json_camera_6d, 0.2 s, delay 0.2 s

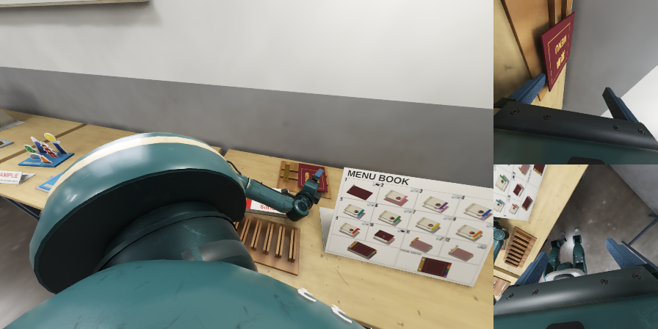R 390 150 46, 0 76 64, 52 55 -65, 110. L 301 80 714, 61 -38 69, 9 -84 -54, 110. Base. Head 59 40. Camera 601, 0 -76 -64
{"right": {"position": [0.390, 0.150, 0.046], "rotation": [0.855, -0.334, 0.396, 0.518, 0.552, -0.654], "gripper": 0.110}, "left": {"position": [0.301, 0.080, 0.714], "rotation": [-0.785, -0.392, 0.480, 0.087, -0.837, -0.541], "gripper": 0.110}, "base": [0.000, 0.000, 0.000], "head": [1.026, 0.700]}

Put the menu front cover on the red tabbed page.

{"right": {"position": [0.389, 0.150, 0.046], "rotation": [0.855, -0.334, 0.396, 0.518, 0.552, -0.654], "gripper": 0.110}, "left": {"position": [0.301, 0.086, 0.723], "rotation": [-0.785, -0.399, 0.474, 0.095, -0.833, -0.545], "gripper": 0.110}, "base": [0.000, 0.000, 0.000], "head": [1.024, 0.700]}
